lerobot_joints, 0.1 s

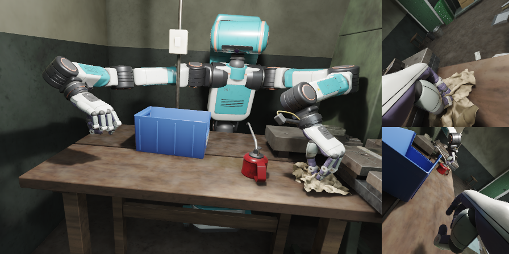R joints 89 74 -64 62 125 -88 -78, 554 -498 801, 6 13 -99, 40 90 14, 9, tips 18 28 104, 18 68 105, 7 36 87, -9 31 79, -18 32 70. L joints 111 24 -102 86 61 -86 93, 688 103 750, -5 5 -100, -87 -50 2, 0, tips 14 -39 123, 21 -52 120, 4 -50 124, -13 -48 119, -28 -50 106. Torso joints 169. Camera 1205 -301 1036, -95 9 -29, 7 100 5
{"right_j1.pos": 88.6, "right_j2.pos": 74.2, "right_j3.pos": -63.8, "right_j4.pos": 61.9, "right_j5.pos": 125.5, "right_j6.pos": -87.8, "right_j7.pos": -77.9, "right_grip.pos": 10, "right_thumb_x.pos": 17.6, "right_thumb_y.pos": 27.9, "right_thumb_z.pos": 104.0, "right_index_x.pos": 17.7, "right_index_y.pos": 67.8, "right_index_z.pos": 105.4, "right_middle_x.pos": 6.7, "right_middle_y.pos": 36.3, "right_middle_z.pos": 86.9, "right_ring_x.pos": -9.1, "right_ring_y.pos": 31.2, "right_ring_z.pos": 78.9, "right_little_x.pos": -18.1, "right_little_y.pos": 32.0, "right_little_z.pos": 70.2, "left_j1.pos": 111.2, "left_j2.pos": 24.5, "left_j3.pos": -102.1, "left_j4.pos": 86.3, "left_j5.pos": 60.6, "left_j6.pos": -86.4, "left_j7.pos": 93.3, "left_grip.pos": 0, "left_thumb_x.pos": 14.4, "left_thumb_y.pos": -38.6, "left_thumb_z.pos": 122.9, "left_index_x.pos": 20.6, "left_index_y.pos": -52.1, "left_index_z.pos": 120.3, "left_middle_x.pos": 4.3, "left_middle_y.pos": -49.6, "left_middle_z.pos": 123.9, "left_ring_x.pos": -12.5, "left_ring_y.pos": -47.5, "left_ring_z.pos": 119.4, "left_little_x.pos": -27.9, "left_little_y.pos": -50.3, "left_little_z.pos": 106.2, "t1.pos": 169.1}

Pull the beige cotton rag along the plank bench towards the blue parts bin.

{"right_j1.pos": 88.5, "right_j2.pos": 74.2, "right_j3.pos": -63.8, "right_j4.pos": 61.9, "right_j5.pos": 125.5, "right_j6.pos": -87.8, "right_j7.pos": -78.0, "right_grip.pos": 10, "right_thumb_x.pos": 17.9, "right_thumb_y.pos": 28.0, "right_thumb_z.pos": 104.7, "right_index_x.pos": 17.8, "right_index_y.pos": 68.4, "right_index_z.pos": 106.2, "right_middle_x.pos": 6.7, "right_middle_y.pos": 36.3, "right_middle_z.pos": 87.0, "right_ring_x.pos": -9.2, "right_ring_y.pos": 31.0, "right_ring_z.pos": 78.3, "right_little_x.pos": -17.9, "right_little_y.pos": 32.2, "right_little_z.pos": 70.8, "left_j1.pos": 113.1, "left_j2.pos": 24.3, "left_j3.pos": -100.4, "left_j4.pos": 86.0, "left_j5.pos": 62.1, "left_j6.pos": -88.4, "left_j7.pos": 91.7, "left_grip.pos": 0, "left_thumb_x.pos": 18.1, "left_thumb_y.pos": -64.8, "left_thumb_z.pos": 110.2, "left_index_x.pos": 20.1, "left_index_y.pos": -40.4, "left_index_z.pos": 115.1, "left_middle_x.pos": 4.8, "left_middle_y.pos": -40.1, "left_middle_z.pos": 118.9, "left_ring_x.pos": -12.5, "left_ring_y.pos": -47.4, "left_ring_z.pos": 119.4, "left_little_x.pos": -27.7, "left_little_y.pos": -50.4, "left_little_z.pos": 106.0, "t1.pos": 169.2}
